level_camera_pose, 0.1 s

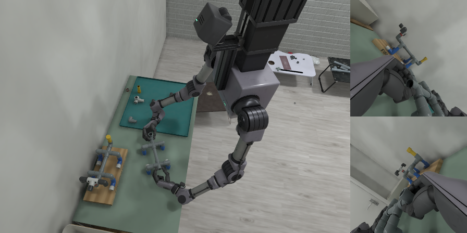R -115 1322 751, 30 -2 -95, -95 -2 -30, 19, tips 14 30 124, 22 62 125, 5 64 125, -12 43 56, -28 40 51. L -55 1326 541, -29 0 96, 96 0 29, 19, tips 14 -29 124, 22 -63 125, 5 -61 125, -12 -43 56, -28 -40 51. Base. Camera 1428, 2 82 57, 100 -3 0
R471831438530498405405498470019t500500500i500500500m500500500r500500500l500500500 L486831385471500596596500529019t500500500i500500500m500500500r500500500l500500500 B500500500

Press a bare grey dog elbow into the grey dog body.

R472830436530498405405498470004t508545474i498474489m500477489 L486831387471500596596501529004t507454474i498527488m500524487r500500501
